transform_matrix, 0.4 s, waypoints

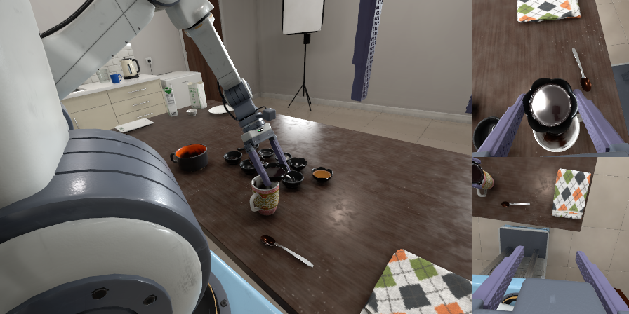R 547 -267 428, 0 0 -100, 0 -100 0, 80. L 701 11 145, -3 -53 -85, -100 4 0, 70. Camera 281 -311 492, 58 66 -47, 71 -69 -10
right matrix: 1.000 0.001 0.000 0.547 0.001 -1.000 0.001 -0.267 0.000 -0.001 -1.000 0.428; gripper: 0.080
left matrix: -0.035 -0.999 -0.025 0.701 -0.846 0.043 -0.532 0.011 0.532 0.003 -0.847 0.145; gripper: 0.070

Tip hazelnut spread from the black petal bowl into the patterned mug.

right matrix: 1.000 0.001 0.000 0.547 0.001 -1.000 -0.001 -0.267 0.000 0.001 -1.000 0.428
left matrix: -0.055 -0.998 -0.026 0.700 -0.938 0.060 -0.342 0.079 0.343 0.006 -0.939 0.146; gripper: 0.060
